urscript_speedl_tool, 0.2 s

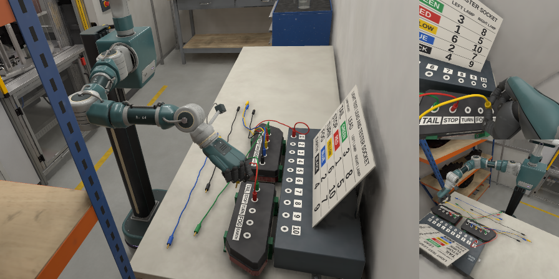R 22 605 691, 14 99 -2, 75 -12 -65, 1, tips 17 35 106, 18 59 108, 7 45 63, -10 43 56, -22 42 51. Base. Camera 788, -5 55 83, 100 10 0

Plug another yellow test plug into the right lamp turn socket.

speedl(in_tool([0.082, 0.110, 0.027, 0.07, 1.02, 0.54]), a=5)
rq_move(255)
set_thumb([0.000, 0.000, 0.000])
set_index([0.000, 0.000, 0.000])
set_middle([0.000, 0.000, 0.000])
set_ring([0.000, 0.000, 0.000])
set_little([0.000, 0.000, 0.000])
set_base([0.000, 0.000, 0.00])
